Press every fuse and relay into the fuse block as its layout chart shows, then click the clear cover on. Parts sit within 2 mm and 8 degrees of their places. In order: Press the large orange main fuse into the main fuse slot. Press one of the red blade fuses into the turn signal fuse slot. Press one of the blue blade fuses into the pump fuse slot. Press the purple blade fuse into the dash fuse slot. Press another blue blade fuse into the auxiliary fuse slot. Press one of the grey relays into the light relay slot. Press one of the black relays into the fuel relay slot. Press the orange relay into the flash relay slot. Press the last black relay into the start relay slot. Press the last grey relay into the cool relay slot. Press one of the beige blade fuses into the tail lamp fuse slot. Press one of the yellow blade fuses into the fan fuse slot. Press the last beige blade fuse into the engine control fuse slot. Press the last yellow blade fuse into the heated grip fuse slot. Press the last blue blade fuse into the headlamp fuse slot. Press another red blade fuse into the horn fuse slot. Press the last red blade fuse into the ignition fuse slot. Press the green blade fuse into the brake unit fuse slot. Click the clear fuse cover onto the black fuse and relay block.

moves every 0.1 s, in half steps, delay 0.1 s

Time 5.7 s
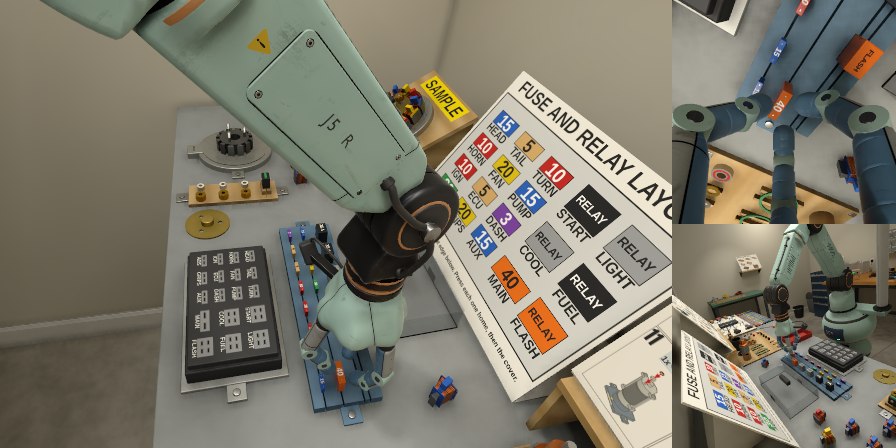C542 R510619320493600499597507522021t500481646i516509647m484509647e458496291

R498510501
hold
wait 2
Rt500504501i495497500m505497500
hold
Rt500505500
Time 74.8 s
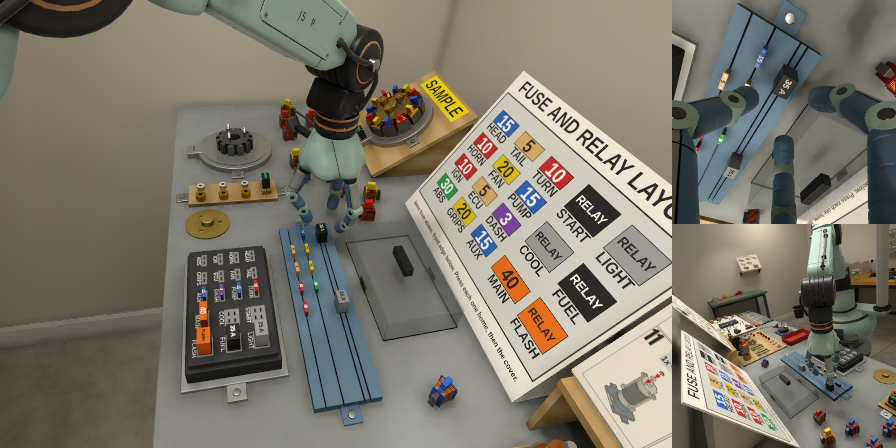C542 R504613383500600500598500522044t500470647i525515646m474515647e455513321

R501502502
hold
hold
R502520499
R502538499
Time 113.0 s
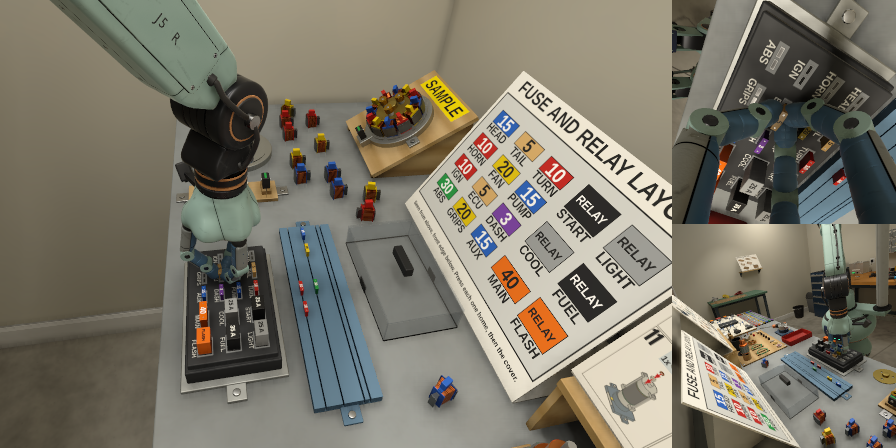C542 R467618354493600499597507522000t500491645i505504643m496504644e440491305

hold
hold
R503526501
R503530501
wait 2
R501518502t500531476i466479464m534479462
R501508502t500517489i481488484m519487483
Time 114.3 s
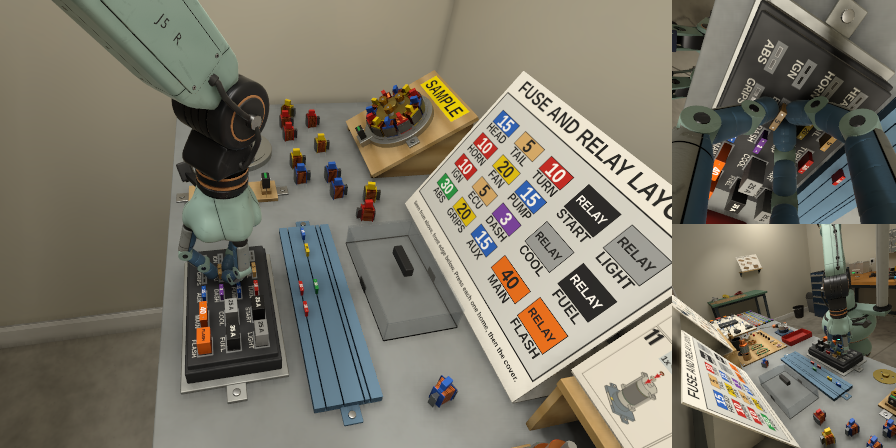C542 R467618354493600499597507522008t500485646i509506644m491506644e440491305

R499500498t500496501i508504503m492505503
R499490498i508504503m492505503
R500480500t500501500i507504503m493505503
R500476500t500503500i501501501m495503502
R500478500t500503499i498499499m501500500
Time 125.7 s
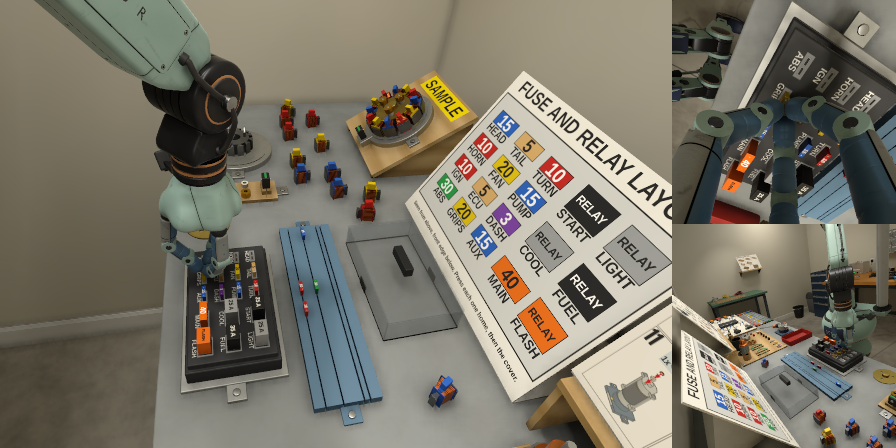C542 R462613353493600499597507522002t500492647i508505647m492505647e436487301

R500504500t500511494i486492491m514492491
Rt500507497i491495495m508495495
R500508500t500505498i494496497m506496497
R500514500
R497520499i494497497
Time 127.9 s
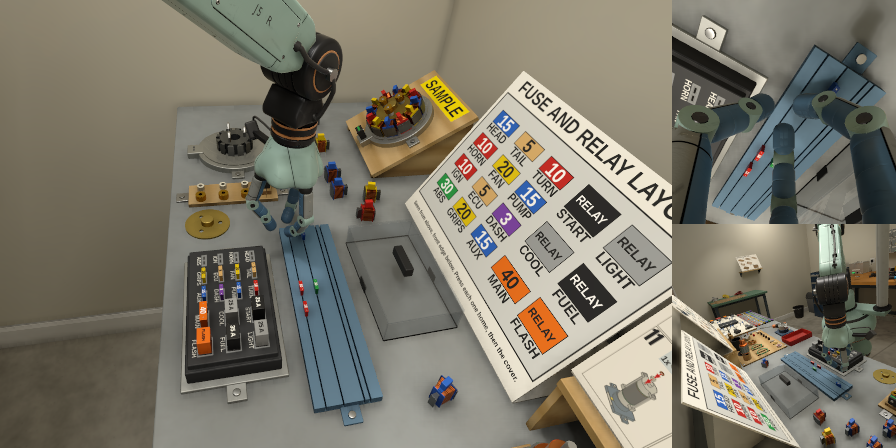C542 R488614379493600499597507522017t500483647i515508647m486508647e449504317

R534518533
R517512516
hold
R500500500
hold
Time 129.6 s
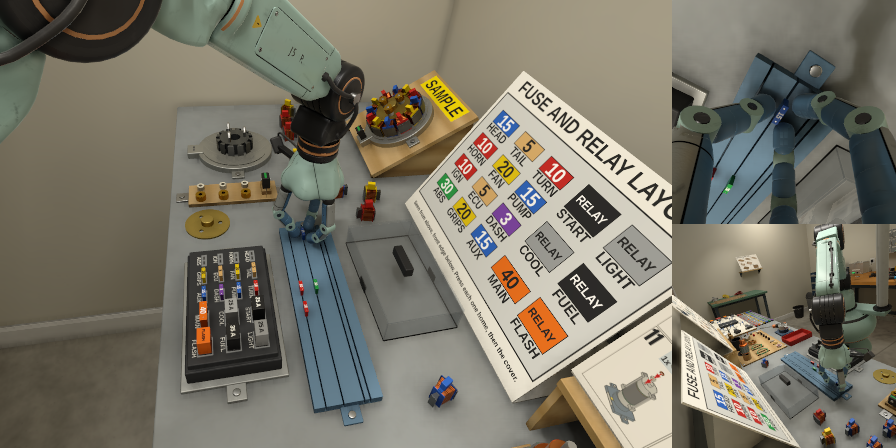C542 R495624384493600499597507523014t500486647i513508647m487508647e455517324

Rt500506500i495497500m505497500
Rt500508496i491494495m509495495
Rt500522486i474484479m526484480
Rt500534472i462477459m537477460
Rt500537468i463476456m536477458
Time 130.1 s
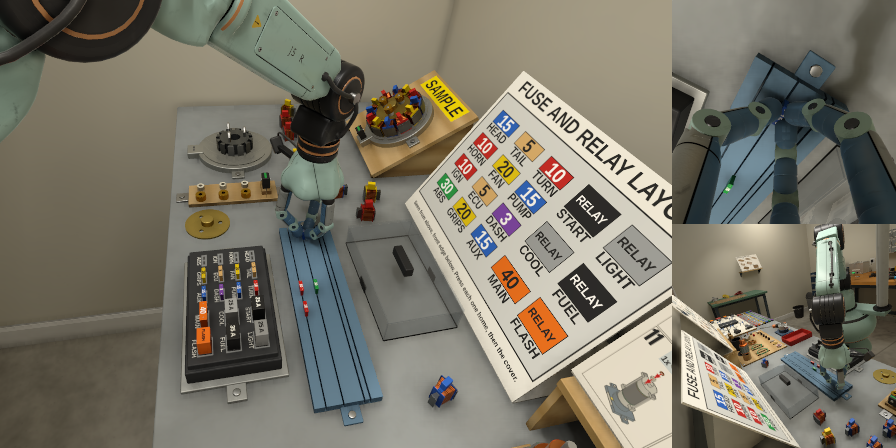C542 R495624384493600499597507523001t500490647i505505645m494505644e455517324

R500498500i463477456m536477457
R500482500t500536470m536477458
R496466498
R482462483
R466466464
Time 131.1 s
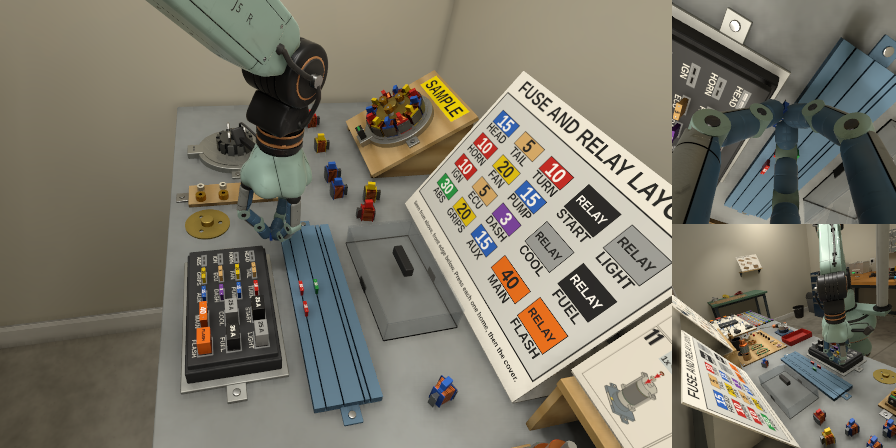C542 R482613370494600500597506522000t500491645i504505644m495505643e447500313

R473508472
R486508485
hold
hold
R501504502
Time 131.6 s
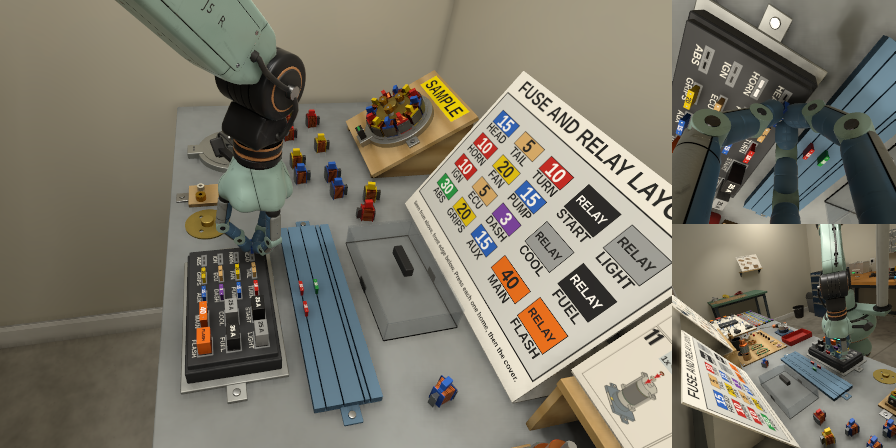C542 R477614365494600500597506522000t500491645i504505644m495505643e444495310

R499508503
R499514503
R500518500
R500520500
R500522500
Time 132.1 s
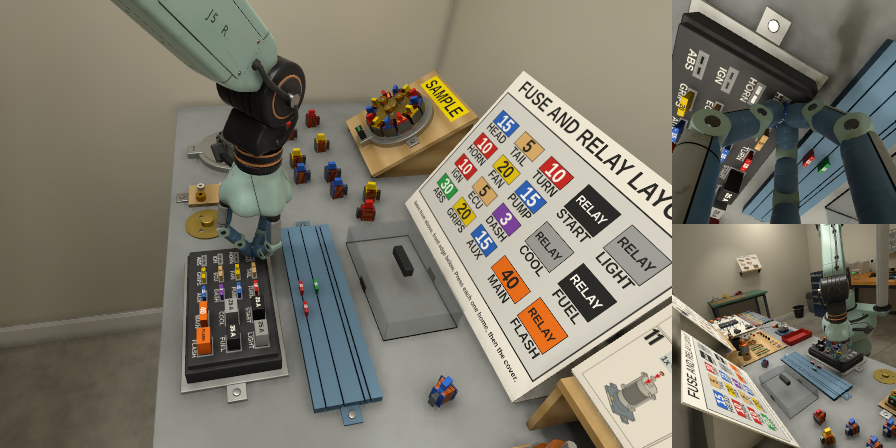C542 R476617365493600499597507522000t500492645i504505644m495506643e445496311

R503526501t500534472
R503532501i464476457
hold
hold
R503518501t500527481i470480470m529481471
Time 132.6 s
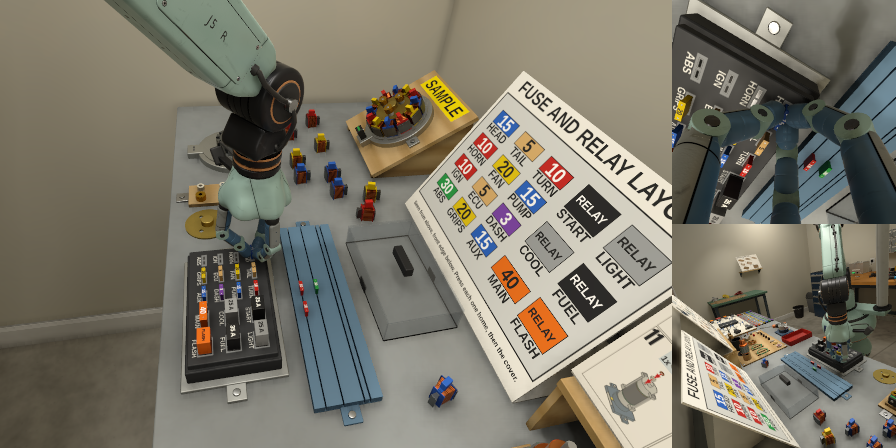C542 R476618365493600500597507522000t500493644i504506644m495506643e445497311

R503510501t500510494i488492492m512492492
R503508501t500499500i501500500m499500500
Rt500497500i502502500m498502500
R500508500t500496500i504503500m497503500
R500506500m498502500
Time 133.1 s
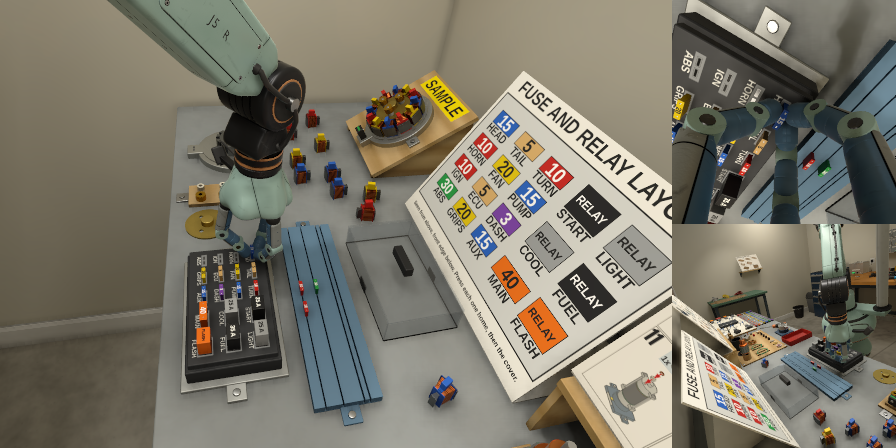C542 R477618365493600500597507522003t500489645i506507644m493507644e445497311

R500504500t500497500
R500500500i503502501
R500490500m498501501
R500478500
R500472500t500499501i503501501m497501501
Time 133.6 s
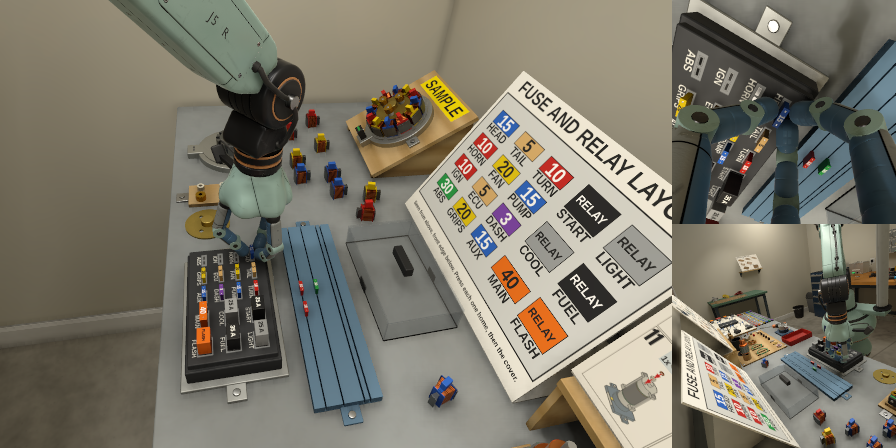C542 R476617365493600499597507522009t500486644i509509644m491508644e445497311

R500474500t500497502i504500502m495501502
R500486500i505500502
Rt500497501m496500502
R500500500i503500501m497500501
hold
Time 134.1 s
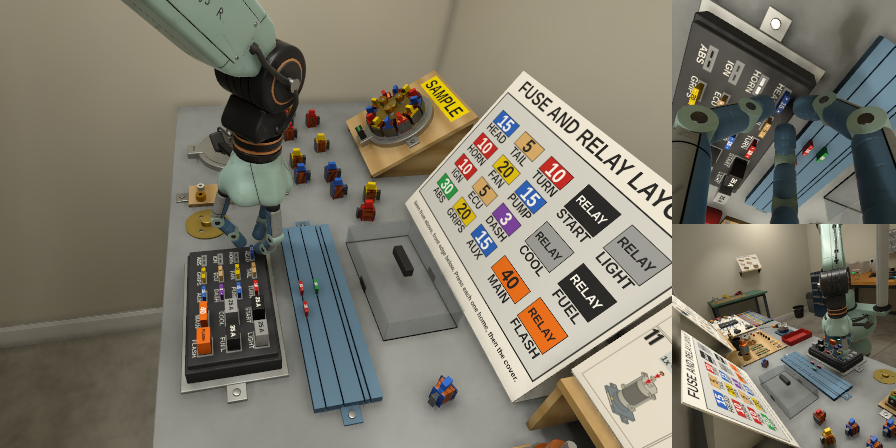C542 R476612365493600499597507522017t500483646i514509646m487509646e443495309

Rt500504500i497498500m503498500
R500502500i497498500
R502504499t500504500i496498500
Rt500504500i496498500m504498500
R500502500t500504500i496498500m503498500
R500502500t500504500i496498500m503498500
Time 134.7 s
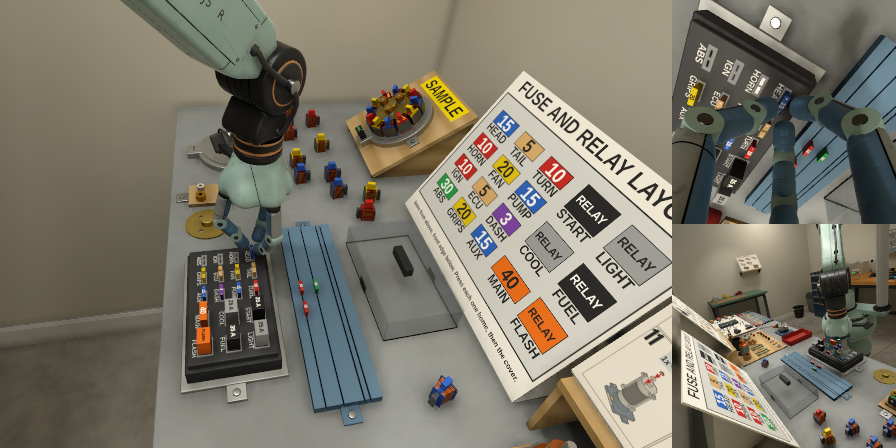C542 R477613365493600499597507522011t500487646i512507646m488507646e443495309

R500504500t500504500i496498500m504498500
R500504500t500504500i496497500m504498500
R500504500t500504500i496497500m504498500
R500508500i498498500
R500514500t500504498i495497497m505497497
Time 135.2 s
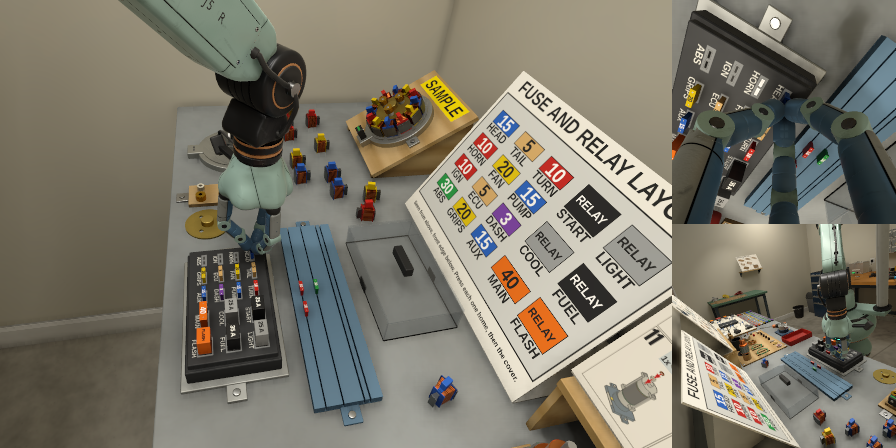C542 R477613365493600499597507522000t500492647i507504647m493504647e444495309

R498520501t500505497i494497496m505497497
R497524499i494497497
R497522499t500505498i495498498
Rt500512494i487493493m513494493
Rt500526483i471484476m529484476
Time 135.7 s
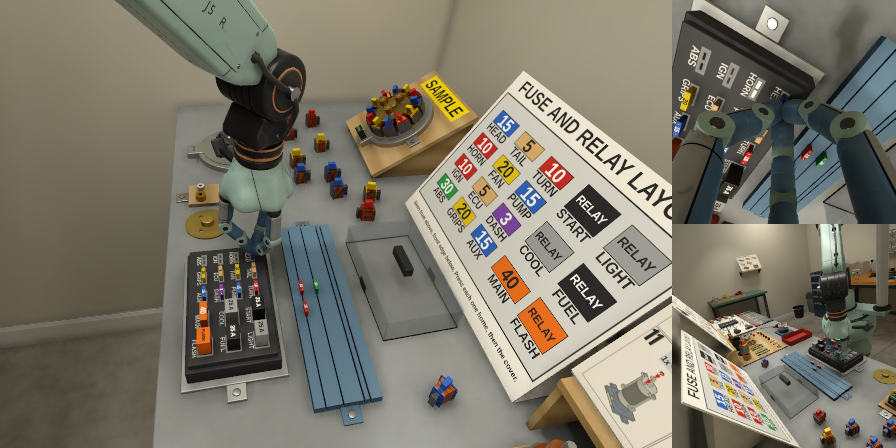C542 R477615365494600500597506522000t500492647i506503646m494502645e444496310

Rt500537469i460478454m540478455
R498516497t500537468i459477452m540478453
R498500497t500528478i468482468m532483468
R504486495t500507493i489495491m511495491
R530484484t500491500i508505501m493505501
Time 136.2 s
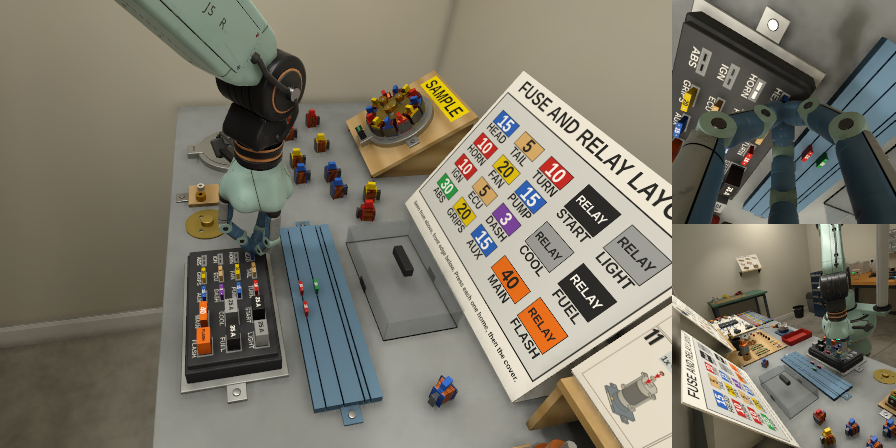C542 R477615365493600500597506522000t500494646i505502645m495502645e444496310

R557496470t500490501i510506502m490506502
R570510464
R571518463m494504502
R555522471
R538522481
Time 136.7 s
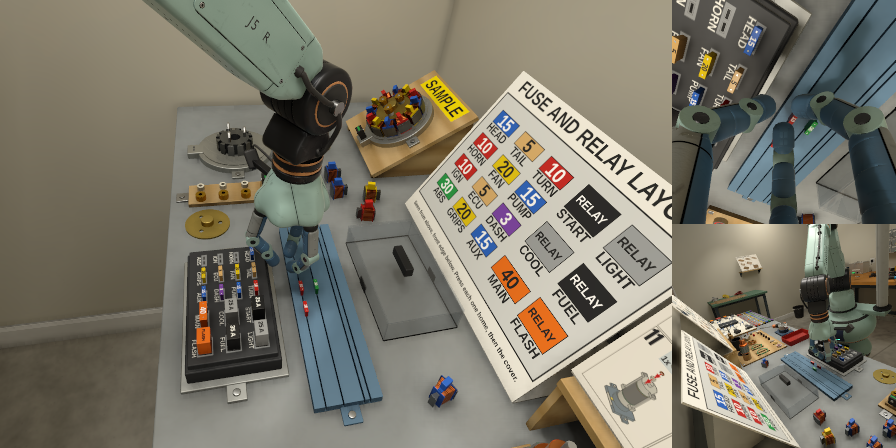C542 R491615358493600499597507522016t500484647i514508647m486508646e450498307

R518514491
hold
hold
hold
R500518500
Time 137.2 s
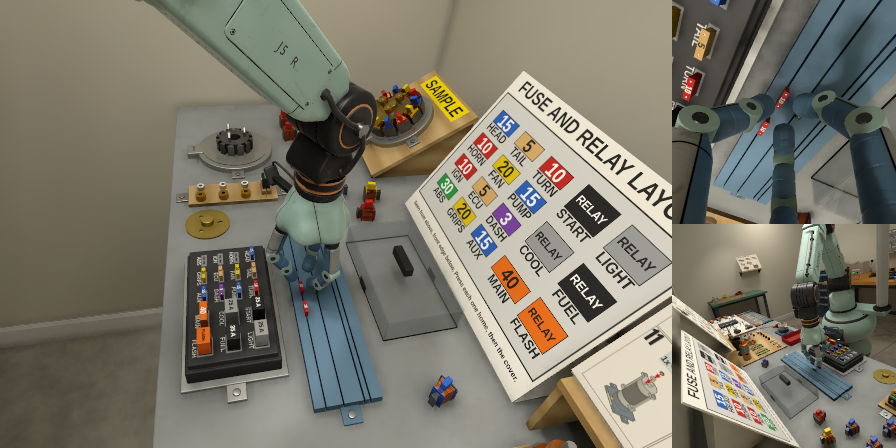C542 R496618355493600499597507522017t500483647i515508647m485508647e453500307

R500534500
R500530500
R500520500
hold
hold
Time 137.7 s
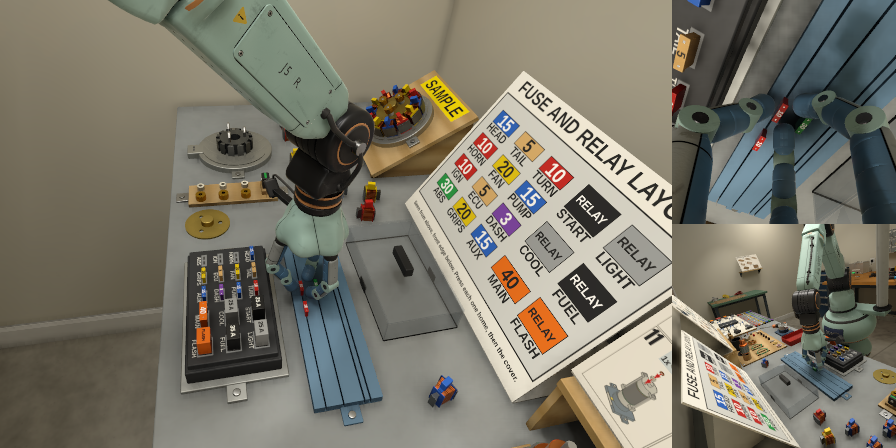C542 R496623355493600499597507522018t500483647i515508647m485508647e455503309

R500500500
hold
Rt500505500i495498500m504498500
hold
Rt500505500i495497500m504497500
Rt500505500i495497500m505497500
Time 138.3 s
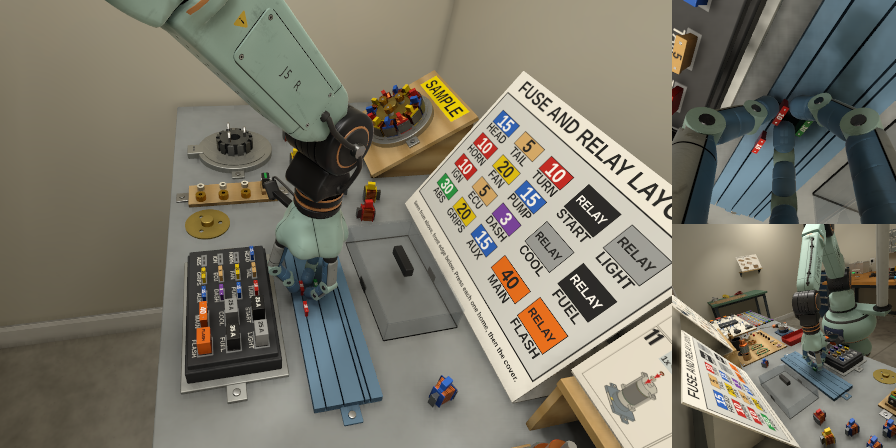C542 R496624355494600499597506522011t500487647i511507647m488507647e455503309

Rt500501500i499499500m503498500
Rt500515491i481489487m518489488
Rt500529479i466480468m533481469
Rt500538467i460475451m539477453
R500498500t500536469i463477455m536477456
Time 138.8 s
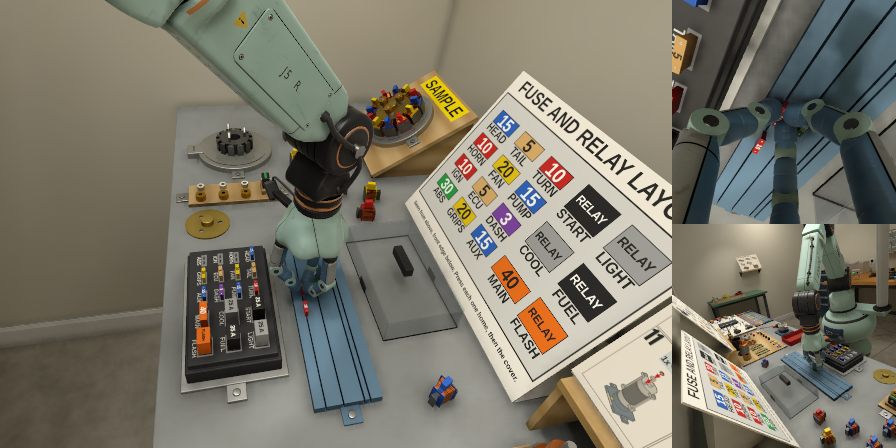C542 R496624355494600499597506522000t500490646i505505644m495505644e455503309

R500482500t500536470i463477456
R496466500t500535471m536477458
R476456507
R456454516
R436458523
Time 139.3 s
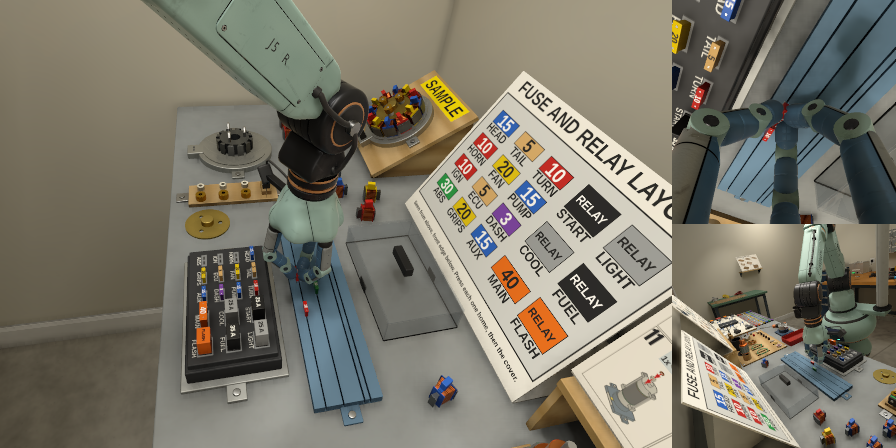C542 R492616356494600499597506522000t500491645i504505644m495505643e452499307

R424466526
R421480525
R428494524
R451514516
R473526510
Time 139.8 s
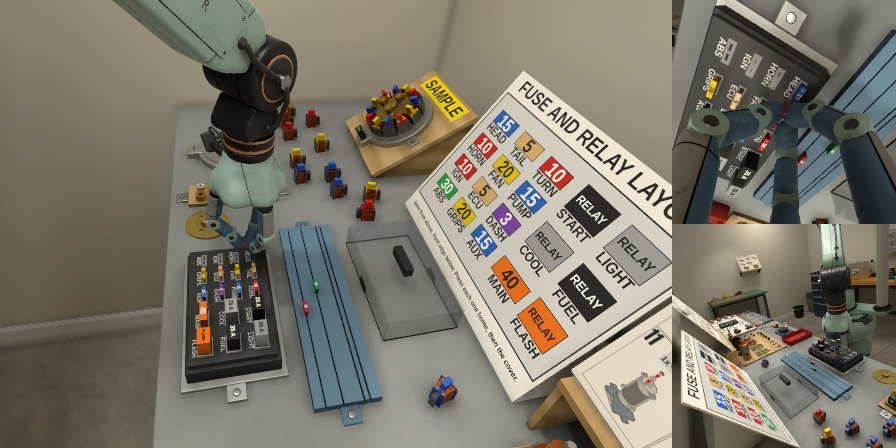C542 R473611363494600499597506522000t500491645i504505644m495505643e441492306

R489520505
hold
hold
hold
R501508502
R500514504
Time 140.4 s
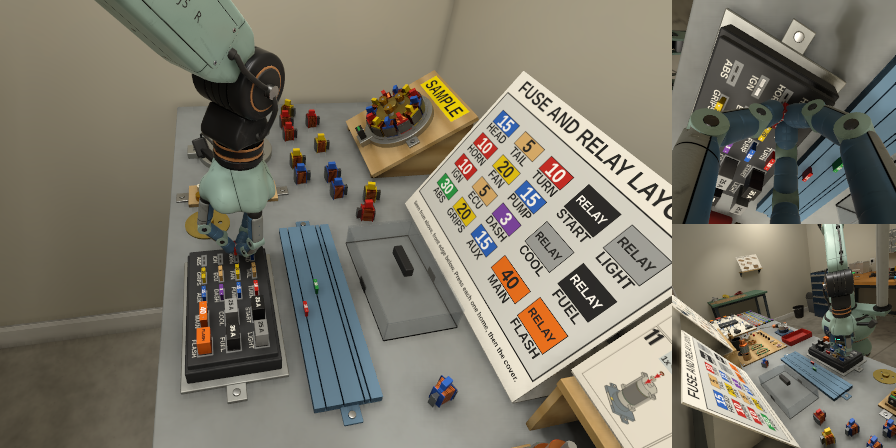C542 R471614363493600499597507522000t500491645i504505644m495505643e441493308

R499516503
R500516500
R500516500t500534472
R500522500
R502526499
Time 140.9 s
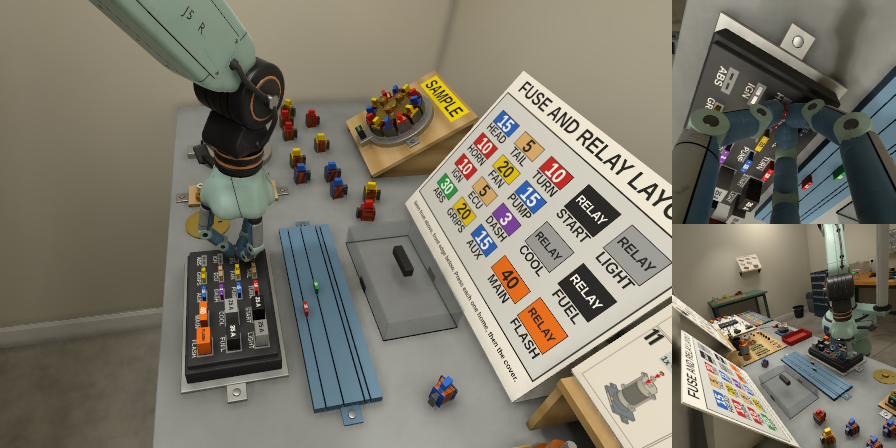C542 R471617364493600500597507522000t500492645i504505644m495505643e442495310

R502528499
R502528499
hold
hold
R502516499t500519488i478486482m521486482
R502508499t500501500i499500500m501500500
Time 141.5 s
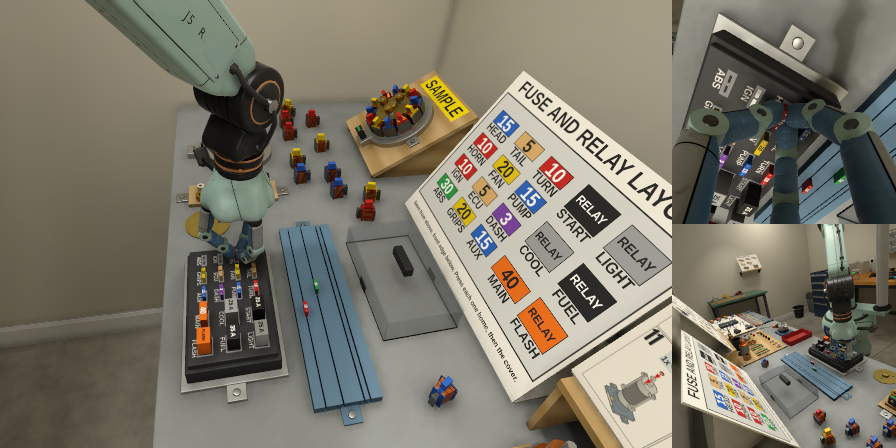C542 R471618364493600500597507522000t500492644i504505644m495505643e443495310

R502506499t500498500i501501500m499501500
Rt500497500i503502500m497502500
R500506500t500497499i503502500
R500504500m498501500
R500502500t500498500i503501501
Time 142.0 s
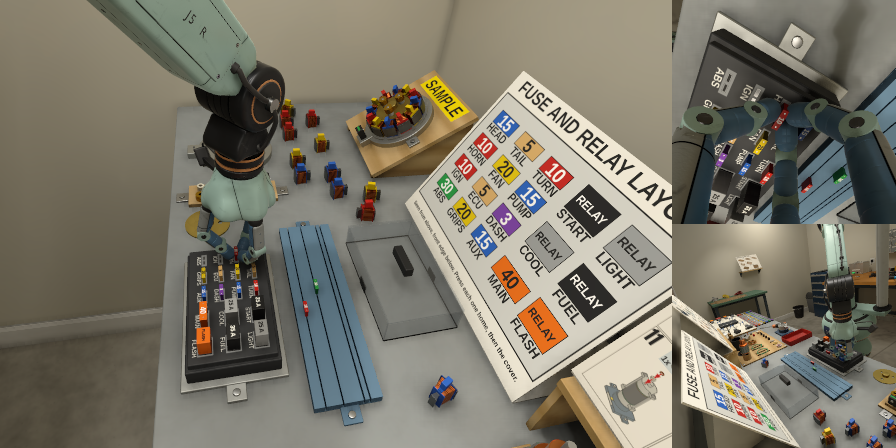C542 R471618364493600500597507522004t500488645i506507643m493506643e442495310

R499498498i503501501
R499488498t500501500m498501501
R500478500t500501500
R500474500i500501500
R500476500t500499501i502501501m498501501
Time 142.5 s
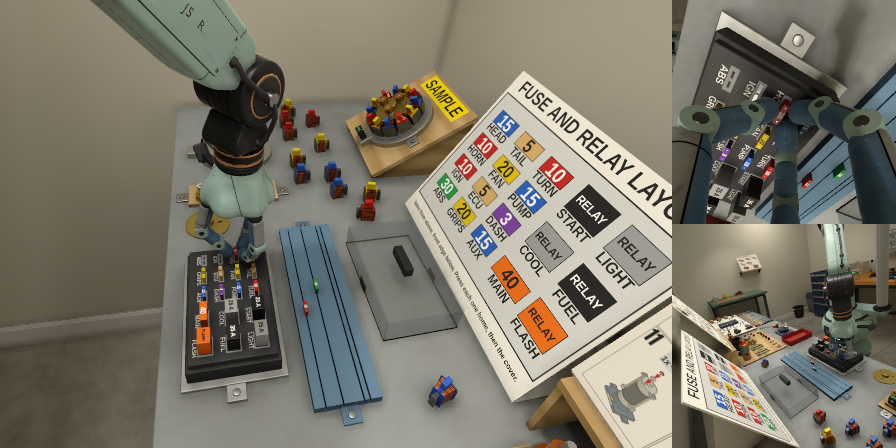C542 R471616364493600499597507522008t500487644i509508644m491507644e442494309

R500486500t500497501i504501501m496501501
Rt500496502i505501502m495501502
hold
Rt500498501i503500501m497501501
Rt500504501i498498501m502498501
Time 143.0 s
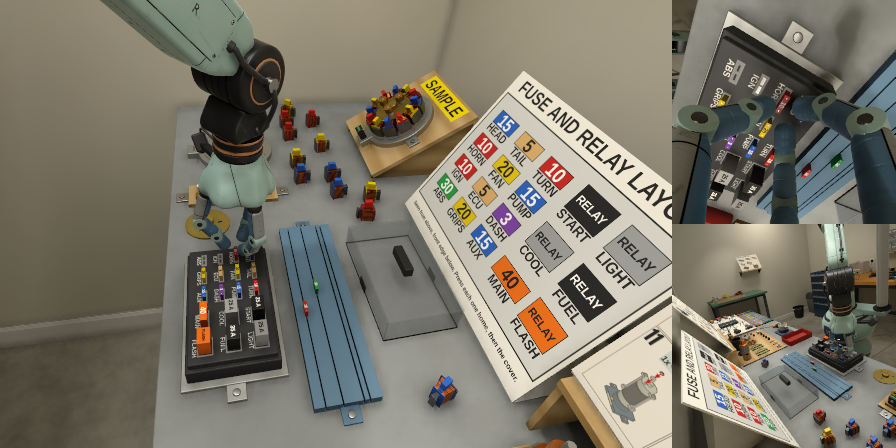C542 R471612364493600499597507522017t500483646i514509646m486508646e441492308

R500502500t500505500
R500504500t500505500i496498500
Rt500506500i495497500m504497500
R500502500t500505500m505497500
R500502500t500505500i496497500
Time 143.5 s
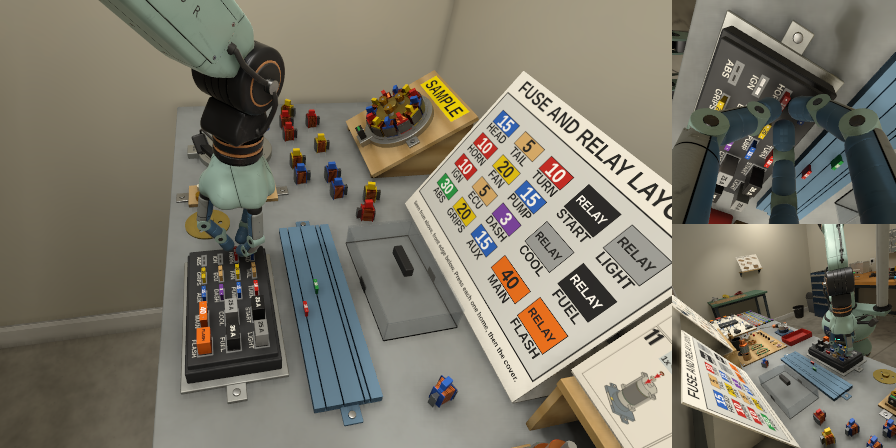C542 R471613364493600499597507522007t500490647i510506647m489506647e441493308

R500504500t500505500i495497500m505497500
Ri495497500m505497500
R500504500t500504498i496497497m505497497
R500510500t500506497i493496496m507496496
R500518500i494496496
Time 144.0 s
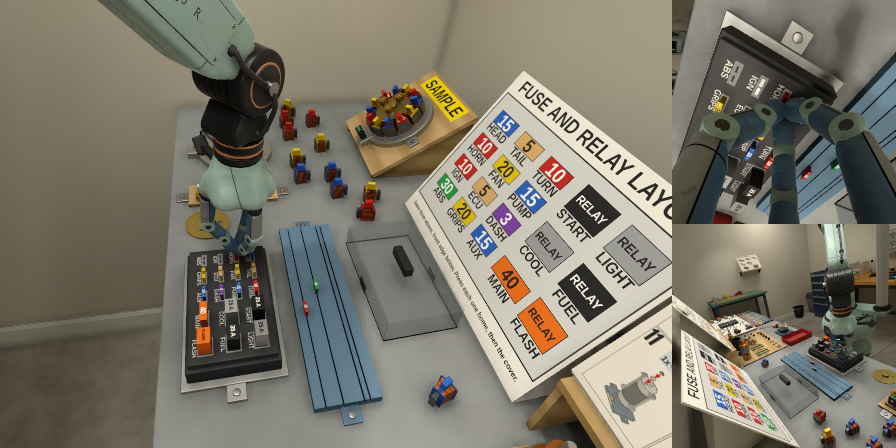C542 R471613364493600500597506522000t500493648i507504647m493504647e441493308

R500520500i494496497
R499524498
hold
Rt500521488i477488484m523488484
R497520499t500533475i464480464m537480464
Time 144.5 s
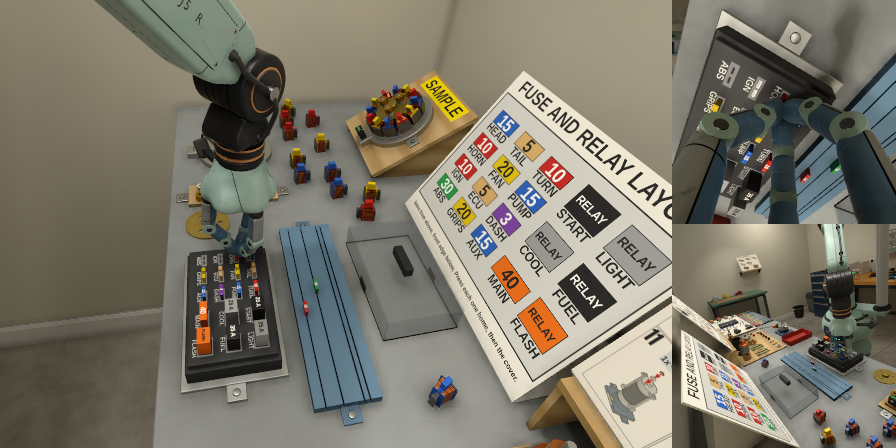C542 R471614364494600500597506522000t500493648i506503646m494503646e442493309

Rt500540465i458476449m542476449
R497516499t500539466i459477451m541477451
R497502499t500529477i467481467m533481467
R502486496t500507492i489494490m511494490
R528482480t500490499i507504500m492504500
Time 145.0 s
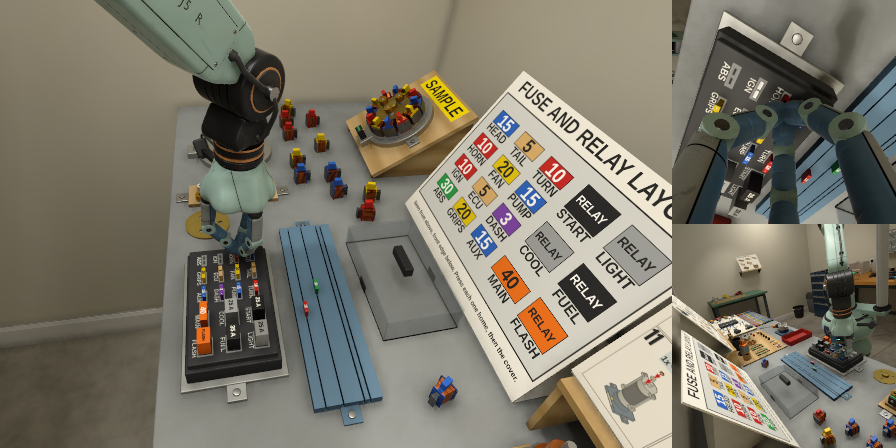C542 R471614364493600500597507522000t500494647i505503645m495503645e441494309

R554488462t500489500i510506501m490506501
R573498450
R581506448i506504502
R577514450
R569518453
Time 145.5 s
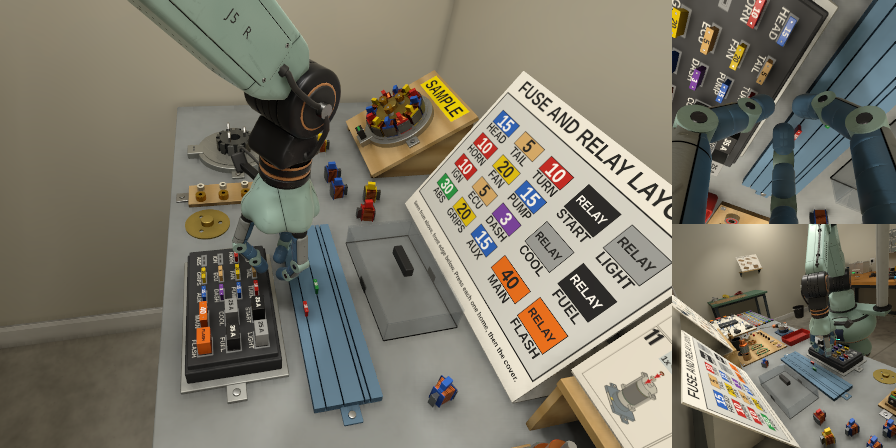C542 R488613353493600500597507522017t500483646i514508646m486508646e446494304

R549522465
R532524480
R515518491
hold
hold
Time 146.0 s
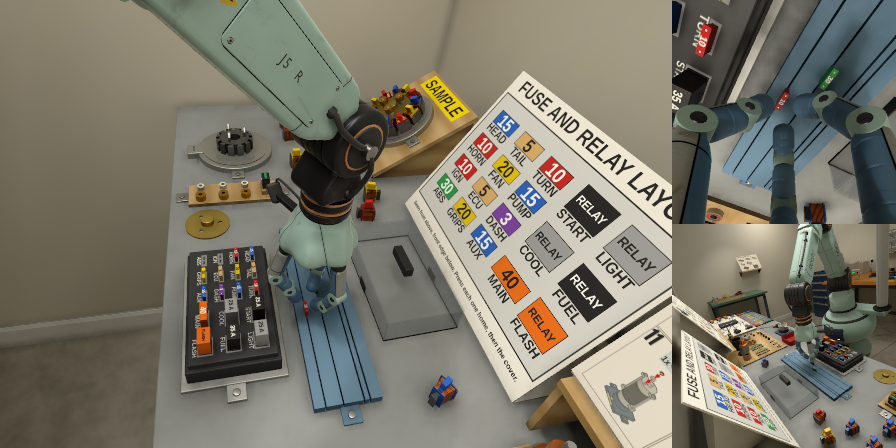C542 R498618346493600499597507522018t500483646i515508646m485508646e453498302

hold
R500516500
R502532499
R502530499
R500520500
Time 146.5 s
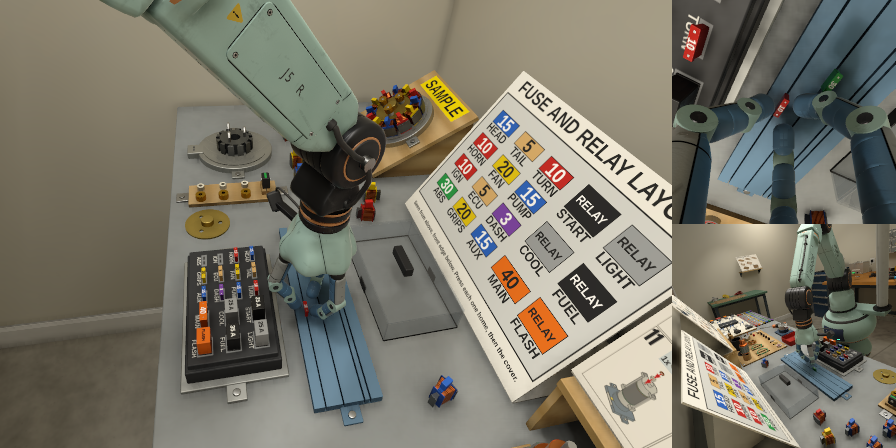C542 R498622346493600499597507522018t500483646i515508646m485508646e455499303

R500510500
hold
hold
hold
Rt500505500i496498500m504498500
hold
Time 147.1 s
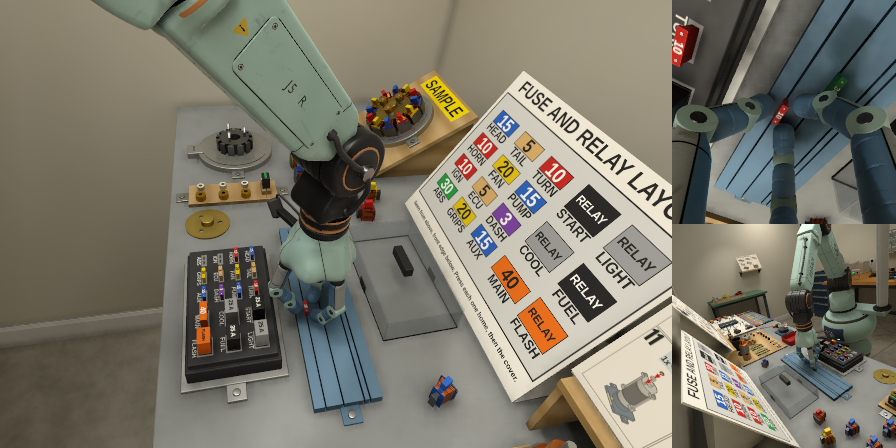C542 R498624346494600499597506522018t500483646i515508647m485508646e456500304

Rt500505500i496498500m504498500
Rt500505500i495497500m504498500
Rt500501500m504498500
Rt500507496i491495495m509495495
Rt500522486i474485479m526484479
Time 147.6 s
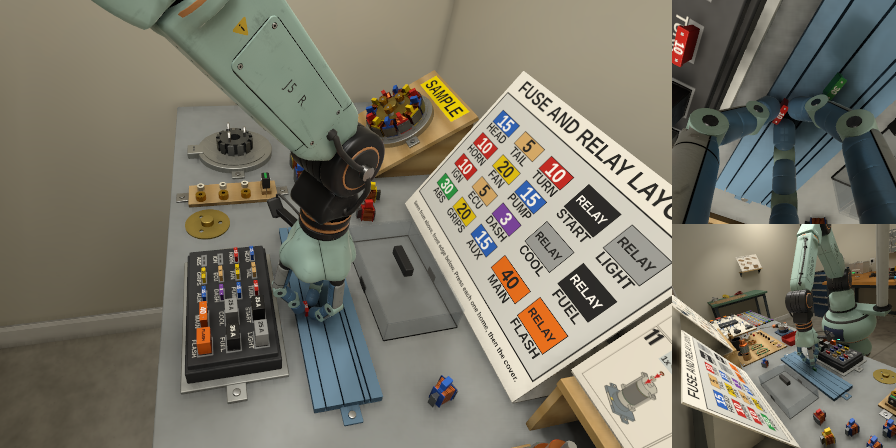C542 R498624346494600499597506522008t500488647i510506647m490506647e456500304

Rt500534473i464478460m536478460
R500490500t500536470i463477455m536477456
R500474500i464478457m536478458
R489460505i465478458m535478459
R472452515t500534472
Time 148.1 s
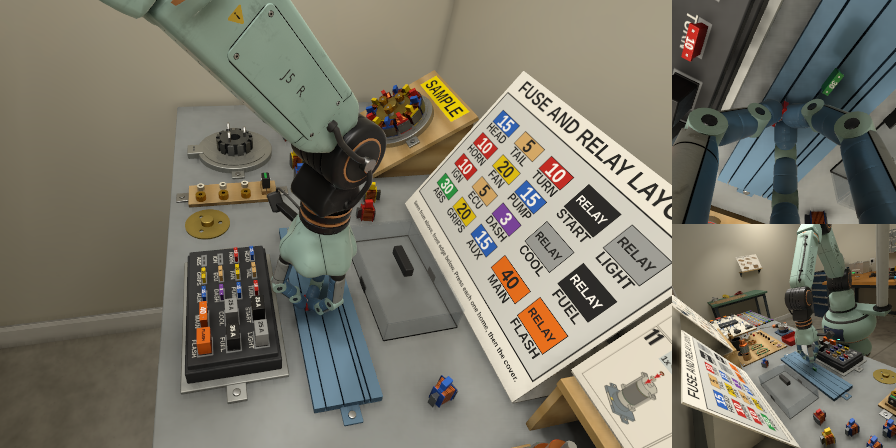C542 R498620346494600499597506522000t500491645i504505643m495505643e455499303

R450454526
R434462534
R423474538
R421484539
R421494539
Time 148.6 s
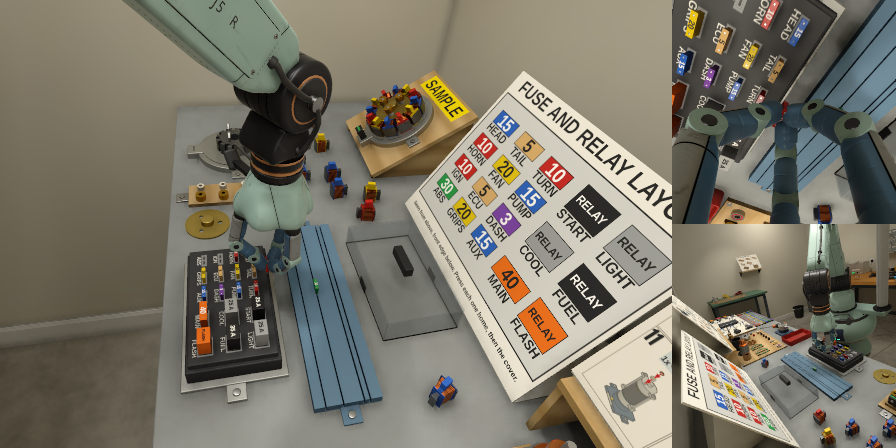C542 R482610354494600499597506522000t500491645i505505643m495505643e445492302

R425504539
R439514531
R460524520
R480522510
R493512504
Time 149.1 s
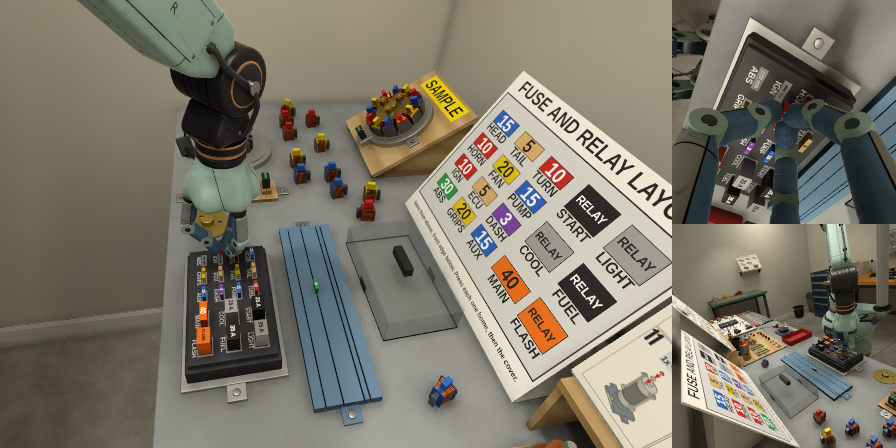C542 R466613362494600499597506522000t500491645i505505643m495505643e439491306

hold
hold
hold
R501506502
R502512503
R501516502
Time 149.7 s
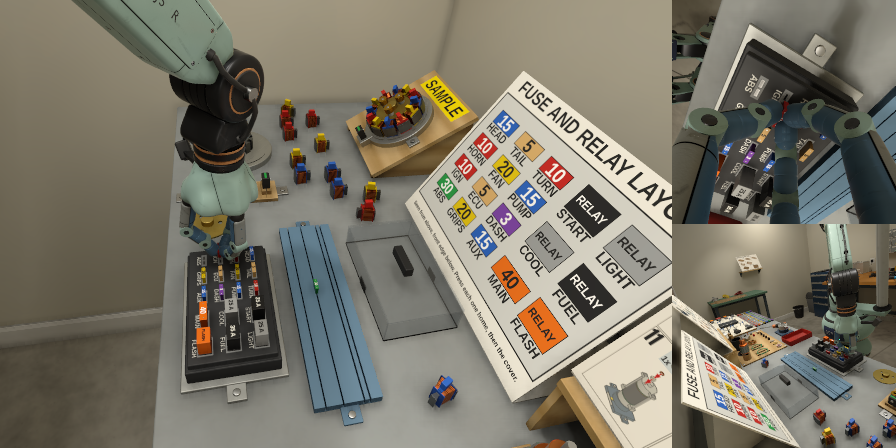C542 R465615362493600499597507522000t500491645i505505643m495505643e439491307

R500516500
R500516500
R500520500
R501526502t500533474
R503530501m535478460
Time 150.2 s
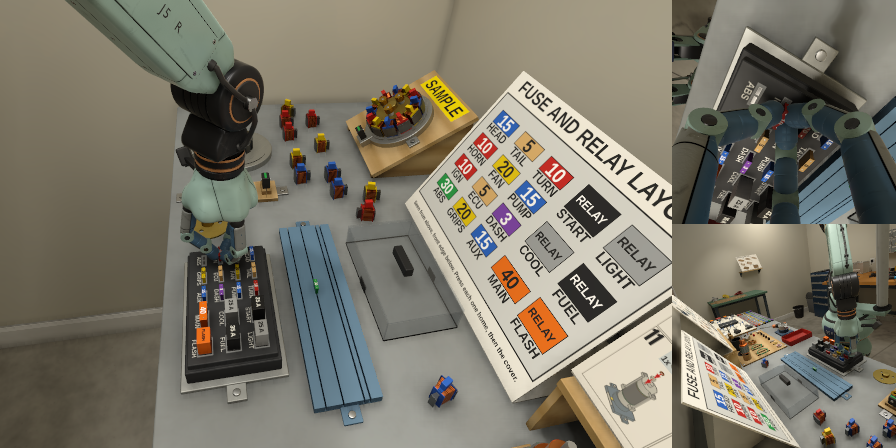C542 R465617362493600500597507522000t500492644i505505643m496505643e440493309

R502526499t500533473i465478459
Rt500533474
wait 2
R502516499t500518489i479486483m521487483
R502508499t500499500i499500500m501500500
R502506499t500498500i501501500m499501500
